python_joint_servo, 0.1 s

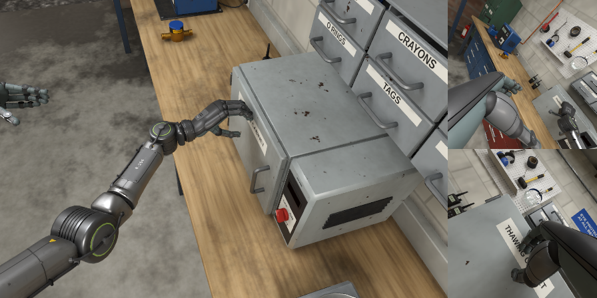R joints 57 10 34 -78 -44 67, 980 -399 1122, 48 -70 -54, 67 -11 73, 45, tips 18 23 148, 25 86 149, 5 85 148, -15 88 144, -33 92 130. L joints 23 14 117 41 -66 74, 680 122 1203, 26 -94 -24, -94 -30 13, 114, tips 18 13 147, 25 -124 148, 5 -124 149, -15 -125 145, -33 -123 122. Torso joints 881. Camera 327 -653 1867, 57 27 -78, 46 -89 3
right.servo_j([0.992, 0.181, 0.601, -1.363, -0.770, 1.168])
right.gripper.move(0.045)
right.move_thumb(0.018, 0.023, 0.148)
right.move_index(0.025, 0.086, 0.149)
right.move_middle(0.005, 0.085, 0.148)
right.move_ring(-0.015, 0.088, 0.144)
right.move_little(-0.033, 0.092, 0.130)
left.servo_j([0.406, 0.239, 2.050, 0.709, -1.151, 1.299])
left.gripper.move(0.114)
left.move_thumb(0.018, 0.013, 0.147)
left.move_index(0.025, -0.124, 0.148)
left.move_middle(0.005, -0.124, 0.149)
left.move_ring(-0.015, -0.125, 0.145)
left.move_little(-0.033, -0.123, 0.122)
torso.move(0.881)

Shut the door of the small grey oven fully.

right.servo_j([0.990, 0.188, 0.600, -1.323, -0.764, 1.097])
right.gripper.move(0.053)
right.move_index(0.026, 0.092, 0.150)
right.move_middle(0.004, 0.096, 0.151)
right.move_ring(-0.016, 0.091, 0.145)
left.servo_j([0.407, 0.237, 2.049, 0.707, -1.152, 1.299])
